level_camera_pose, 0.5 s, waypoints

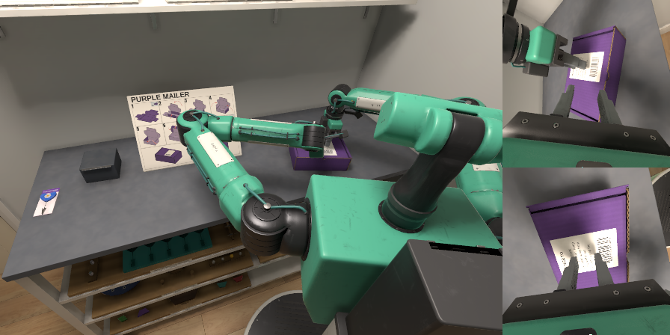R 348 643 892, -1 100 0, 3 0 -100, 28. L 288 594 795, 37 63 68, 2 72 -69, 40. Base. Camera 747, 3 67 74, 100 -4 0
R587661473499600500503500400028 L572648449537563568502572431040 B500500500

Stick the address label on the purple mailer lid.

R587666466500600500502500400028 L550638450529582549503550414080
